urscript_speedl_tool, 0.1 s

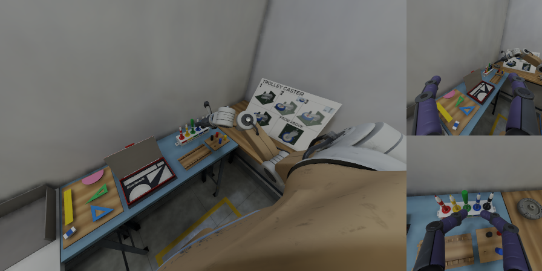R -5 470 553, -38 65 66, 87 -1 50, 23, tips 0 -20 146, 0 19 147. L -436 272 -14, 26 7 96, 96 -8 -25, 126, tips 0 75 146, 0 -74 147. Base. Head -37 46. Camera 1499, 0 72 69, 100 0 0

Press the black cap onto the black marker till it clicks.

speedl(in_tool([-0.163, 0.113, -0.018, -0.10, 0.06, 0.11]), a=5) # right
rq_move(208) # right
set_thumb([0.000, 0.000, 0.000]) # right
set_index([0.000, 0.000, 0.000]) # right
speedl(in_tool([0.000, 0.000, 0.000, 0.00, 0.00, 0.00]), a=5) # left
rq_move(0) # left
set_thumb([0.000, 0.000, 0.000]) # left
set_index([0.000, 0.000, 0.000]) # left
set_base([0.000, 0.000, 0.00])
set_head([0.00, 0.00])
